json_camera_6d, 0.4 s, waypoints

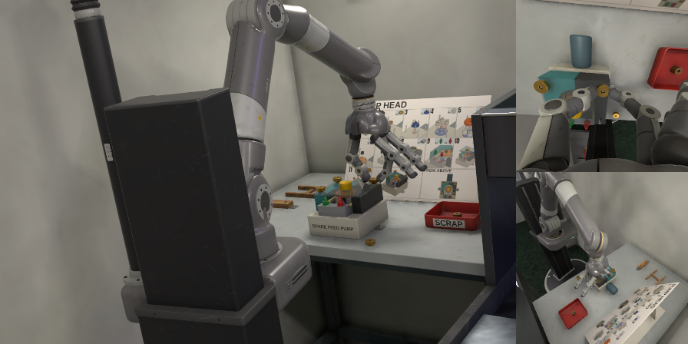R 299 6 1737, 16 96 24, 79 2 -61, 19, tips 0 -20 176, 30 126 156, 0 22 177, -30 126 156. Camera 597, -16 -96 -24
{"arm": {"position": [0.299, 0.006, 1.737], "rotation": [0.589, -0.285, 0.757, 0.793, 0.021, -0.609], "gripper": 0.019, "thumb": [0.000, -0.020, 0.176], "index": [0.030, 0.126, 0.156], "middle": [0.000, 0.022, 0.177], "ring": [-0.030, 0.126, 0.156]}}

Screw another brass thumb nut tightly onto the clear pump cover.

{"arm": {"position": [0.301, 0.007, 1.737], "rotation": [0.942, -0.222, 0.253, 0.295, 0.182, -0.938], "gripper": 0.002, "thumb": [0.000, -0.011, 0.173], "index": [0.030, 0.125, 0.156], "middle": [0.000, 0.013, 0.174], "ring": [-0.030, 0.126, 0.155]}}
